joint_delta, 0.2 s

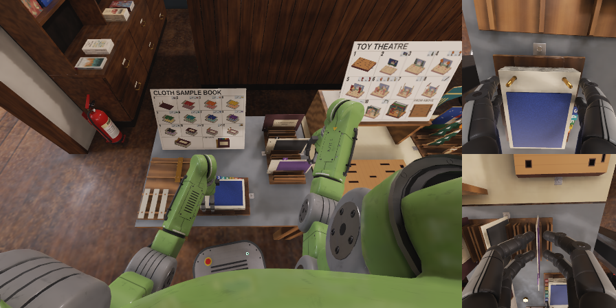R joints 32 -24 76 53 130 133 -72, 414 -405 973, -1 0 -100, -99 16 0, 12, tips 19 -14 146, 18 15 147, -18 14 147, -18 -14 146. L joints -29 -21 44 72 140 116 -19, 382 33 845, 0 2 -100, 99 -17 0, 126, tips 18 73 147, 18 -72 147, -18 -72 147, -18 73 147. Torso joints 822. Base. Head -10 60. Camera 98 -13 1652, 49 -9 -87, -17 -98 0

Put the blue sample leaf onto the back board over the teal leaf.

R500500500500500500500501t500500500i500500500m500500500r500499500 L499490519508485526486500t500507497i500493496m500493496r500508496 B500500500
